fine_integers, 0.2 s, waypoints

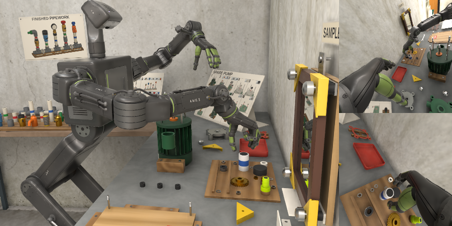R 592 -22 99, 1 1 -100, 79 62 2, 51, tips 15 14 124, 24 79 125, 6 80 125, -10 40 66, -21 39 59. L 372 298 339, 0 -25 -97, -82 55 -14, 96, tips 15 12 123, 21 -106 124, 4 -106 125, -13 -107 122, -28 -104 102. Base. Camera 724 -1034 487, -36 90 -25, 93 36 -5
59159,-2209,9870,13740,28222,247,5051,1452,1395,12419,2367,7921,12528,647,7972,12549,-956,4025,6597,-2136,3935,5950,37194,29785,33855,13979,-26580,3418,9600,1504,1199,12308,2109,-10565,12424,399,-10618,12530,-1253,-10690,12154,-2813,-10437,10222,0,0,0

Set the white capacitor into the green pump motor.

59372,-1891,9752,13744,28230,33,5046,1461,1404,12421,2364,7941,12529,643,7979,12545,-962,4023,6555,-2049,3872,5904,37180,29787,33850,13978,-26582,3425,9600,1503,1199,12309,2109,-10564,12424,399,-10618,12530,-1253,-10690,12154,-2813,-10437,10222,15,-14,1
